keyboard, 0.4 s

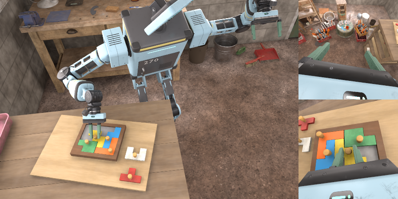R -349 1022 693, -2 72 -70, -100 1 4, 29. L 559 708 1058, 1 62 -78, -99 13 9, 110. Base. Camera 1078, -5 74 68, 100 6 0

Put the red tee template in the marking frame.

R> d2 r18 s11 k1 e4
